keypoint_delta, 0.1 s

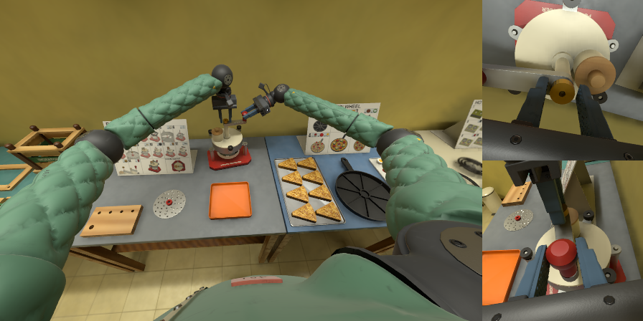R 17 456 725, -88 42 -23, -26 0 97, 31. L -79 469 699, 0 100 0, -99 0 -15, 34. Base. Head -14 47. Camera 738, 0 74 67, 100 0 0

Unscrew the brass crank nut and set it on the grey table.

R500500500499500504501500495 L499499500502500526497500475 B500500500
